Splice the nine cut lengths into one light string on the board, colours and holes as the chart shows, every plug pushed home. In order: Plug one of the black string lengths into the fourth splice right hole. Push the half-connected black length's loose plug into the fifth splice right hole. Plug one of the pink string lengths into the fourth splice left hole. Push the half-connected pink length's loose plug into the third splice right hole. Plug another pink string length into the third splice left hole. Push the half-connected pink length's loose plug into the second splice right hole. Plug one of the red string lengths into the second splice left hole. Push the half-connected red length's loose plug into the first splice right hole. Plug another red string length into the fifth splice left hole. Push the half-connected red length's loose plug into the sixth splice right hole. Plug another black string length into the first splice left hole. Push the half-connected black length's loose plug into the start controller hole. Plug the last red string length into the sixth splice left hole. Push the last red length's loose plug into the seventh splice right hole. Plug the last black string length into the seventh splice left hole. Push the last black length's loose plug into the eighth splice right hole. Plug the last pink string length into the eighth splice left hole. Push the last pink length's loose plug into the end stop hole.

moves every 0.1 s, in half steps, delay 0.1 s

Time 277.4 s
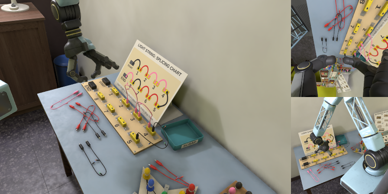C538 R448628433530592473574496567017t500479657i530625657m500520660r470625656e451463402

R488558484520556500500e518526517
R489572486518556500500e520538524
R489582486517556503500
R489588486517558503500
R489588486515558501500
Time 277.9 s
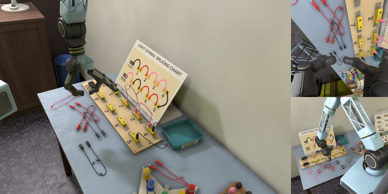C538 R444646429516596476598488518017t500479657i530625657m500520660r470625656e456471407

R491584488513552501500e515560540
R494584489511546502500e514562538
R494582491506536501500e507564541
R495574495504526501500e499560541
R498544498504514499500e495536526
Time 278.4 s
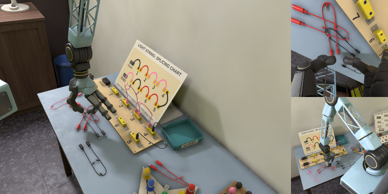C538 R442670426505598479596490473017t500479657i530625657m500520660r470625656e459489419

R500514498e496510509
Re497498503
hold
hold
hold
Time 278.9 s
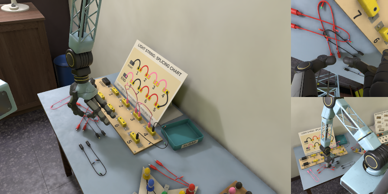C538 R441674426505598480595489470017t500479657i530625657m500520660r470625656e459493422

hold
R500528498500510502500
R500554498500518502500
R500556500500514500500
R500544500
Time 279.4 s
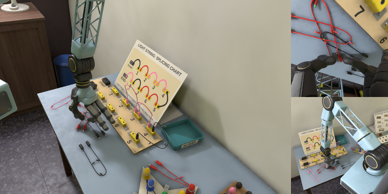C538 R441681426502598480592490462017t500479657i530625657m500520660r470625656e460499424

R500532498500502500500
R500524498
R500514500
Rt500499502
Rt500498503m500499501
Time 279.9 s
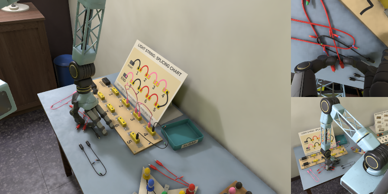C538 R441687426501598480591491461017t500480656i530625657m500520659r470625656e459505428

hold
Rt500498504m500498501
hold
R502508500t500501503m500497501
R502506500t500503502m500500501
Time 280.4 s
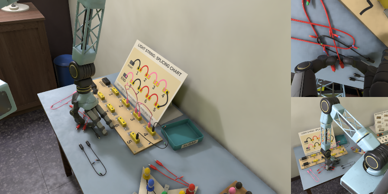C538 R441687426501598481591491461017t500480656i530625657m500520660r470625656e459505428

R502504500
Rt500503501m500501500
R502504500t500503501
Rt500503501
hold
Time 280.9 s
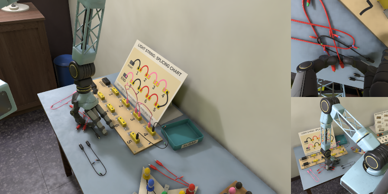C538 R441686426501598480591491461013t500483657i530625657m500520660r470625656e459505428

Rt500503501
hold
Rt500503501
R502498500e502498498
R502486500t500503501e504488491
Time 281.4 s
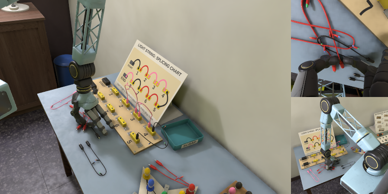C538 R441686426502598480591491461010t500487657i530625657m500520660r470625656e459505428

R502470500t500503500e505474485
R500454500t500503500e505458476
R500440498t500503500e507446466
R500430498t500503500e509440457
R500442500t500499500m500499500e510452463
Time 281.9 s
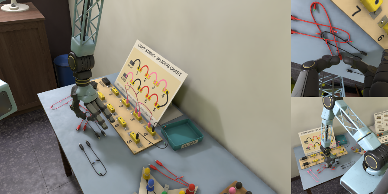C538 R441675426502598480591490461006t500490658i530625657m500520660r470625656e460496423

R500474500t500502497i500497503m500492496r500497503e508480480
Rt500499500i500500499m500498500r500500501e505498495
Rt500501500m500497500
Rt500500501i500501499m500497502
hold
